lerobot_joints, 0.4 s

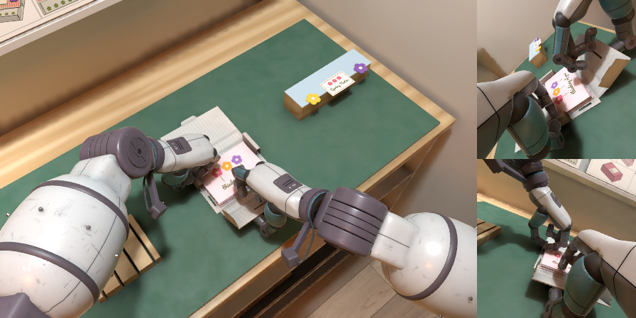R joints 13 15 -28 120 -12 -63 44, 584 -36 838, 29 18 -94, 95 -11 28, 21, tips 24 28 133, 25 86 134, 9 54 90. L joints 75 33 -84 81 94 -44 -55, 716 7 824, 15 -4 -99, -3 100 -5, 0, tips 24 -44 132, 27 -68 135, 9 -55 79. Torso joints 538. Base. Camera 301 190 1579, 44 -31 -84, -61 -79 -2
{"right_j1.pos": 12.7, "right_j2.pos": 14.5, "right_j3.pos": -28.1, "right_j4.pos": 119.6, "right_j5.pos": -12.4, "right_j6.pos": -62.7, "right_j7.pos": 44.3, "right_grip.pos": 18, "right_thumb_x.pos": 24.5, "right_thumb_y.pos": 28.3, "right_thumb_z.pos": 132.8, "right_index_x.pos": 25.4, "right_index_y.pos": 86.3, "right_index_z.pos": 134.1, "right_middle_x.pos": 8.6, "right_middle_y.pos": 53.9, "right_middle_z.pos": 90.1, "left_j1.pos": 75.1, "left_j2.pos": 32.5, "left_j3.pos": -83.6, "left_j4.pos": 81.3, "left_j5.pos": 93.7, "left_j6.pos": -43.6, "left_j7.pos": -54.9, "left_grip.pos": 0, "left_thumb_x.pos": 23.8, "left_thumb_y.pos": -43.5, "left_thumb_z.pos": 132.3, "left_index_x.pos": 27.3, "left_index_y.pos": -68.3, "left_index_z.pos": 135.3, "left_middle_x.pos": 8.7, "left_middle_y.pos": -55.5, "left_middle_z.pos": 79.4, "t1.pos": 537.6, "forward.pos": 0.0, "left.pos": 0.0, "turn_left.pos": 0.0}

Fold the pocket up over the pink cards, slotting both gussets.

{"right_j1.pos": 21.1, "right_j2.pos": 16.7, "right_j3.pos": -24.2, "right_j4.pos": 118.8, "right_j5.pos": 3.9, "right_j6.pos": -75.4, "right_j7.pos": 38.4, "right_grip.pos": 10, "right_thumb_x.pos": 24.6, "right_thumb_y.pos": 34.9, "right_thumb_z.pos": 131.6, "right_index_x.pos": 25.7, "right_index_y.pos": 81.7, "right_index_z.pos": 133.0, "right_middle_x.pos": 8.7, "right_middle_y.pos": 53.8, "right_middle_z.pos": 83.9, "left_j1.pos": 74.9, "left_j2.pos": 32.3, "left_j3.pos": -83.7, "left_j4.pos": 80.7, "left_j5.pos": 93.7, "left_j6.pos": -43.6, "left_j7.pos": -55.4, "left_grip.pos": 0, "left_thumb_x.pos": 25.3, "left_thumb_y.pos": -55.4, "left_thumb_z.pos": 127.5, "left_index_x.pos": 29.4, "left_index_y.pos": -56.5, "left_index_z.pos": 129.0, "left_middle_x.pos": 8.7, "left_middle_y.pos": -55.5, "left_middle_z.pos": 79.3, "t1.pos": 536.6, "forward.pos": 0.0, "left.pos": 0.0, "turn_left.pos": 0.0}
